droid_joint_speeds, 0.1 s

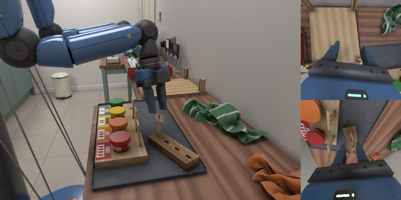R joints -11 5 95 -15 -96 74, 483 -195 133, 11 -24 -97, 91 42 0, 32. L joints 12 1 97 18 -65 150, 568 254 161, 60 -16 -79, -26 -97 0, 67. Torso joints 845. Base. Camera 345 -754 400, 19 90 -39, 98 -21 -1

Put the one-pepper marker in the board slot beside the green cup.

[0.00, -0.01, -0.21, 0.01, 0.23, -0.03, 0.77, 0.00, 0.00, 0.00, 0.00, 0.00, 0.00, 0.28, 0.000, 0.000, 0.000, 0.00]
